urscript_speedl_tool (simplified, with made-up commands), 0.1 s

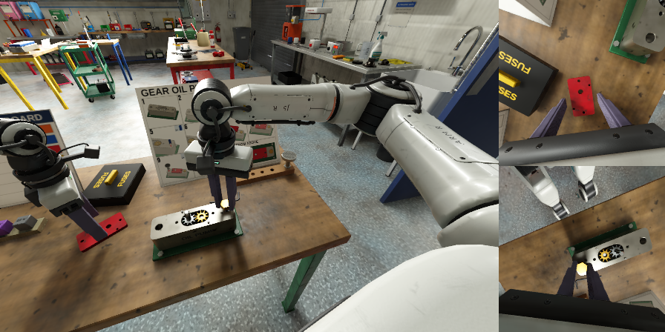R -60 374 296, 0 100 0, -98 0 21, 23. L -397 423 268, 0 100 0, 70 0 -71, 76. Base. Camera 464, 0 65 76, 100 0 0

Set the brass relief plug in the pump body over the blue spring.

right: speedl(in_tool([-0.001, -0.002, 0.018, 0.00, 0.00, 0.00]), a=5)
right: rq_move(255)
left: speedl(in_tool([0.000, 0.000, 0.000, 0.00, 0.00, 0.00]), a=5)
left: rq_move(104)
set_base([0.000, 0.000, 0.00])
